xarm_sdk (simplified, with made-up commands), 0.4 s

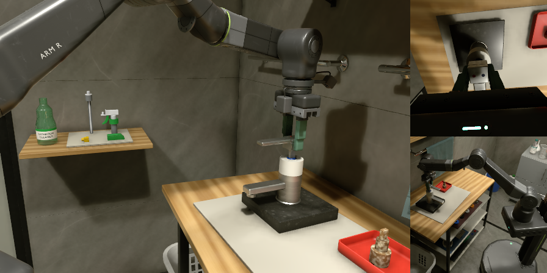R 714 -321 187, 1 0 -100, -61 -79 -1, 34. Camera -60 -506 410, 85 46 -26, 48 -88 1
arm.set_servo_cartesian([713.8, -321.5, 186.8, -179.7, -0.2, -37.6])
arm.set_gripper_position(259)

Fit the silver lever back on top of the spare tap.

arm.set_servo_cartesian([713.6, -321.5, 177.0, -179.7, -0.3, -37.5])
arm.set_gripper_position(0)
